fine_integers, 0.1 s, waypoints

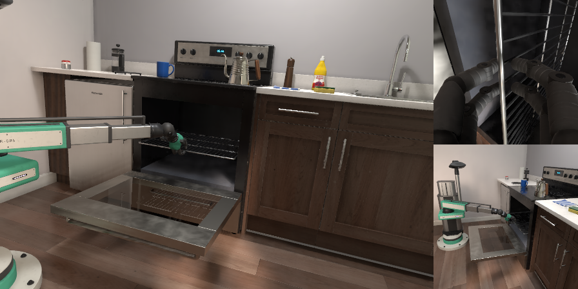R 508 846 510, 0 79 -62, 0 62 79, 10, tips 18 -11 147, 18 15 146, -18 15 146, -18 -9 147. Camera 1174 -612 951, -29 93 -24, 95 31 8
50785,84616,50986,-36,-28221,-13774,993,1849,-1111,14661,1842,1482,14566,-1842,1494,14571,-1842,-934,14701

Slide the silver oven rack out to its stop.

50782,75314,50893,-59,-28286,-13631,0,1848,-3,14178,1842,76,14002,-1842,269,14067,-1842,844,13871
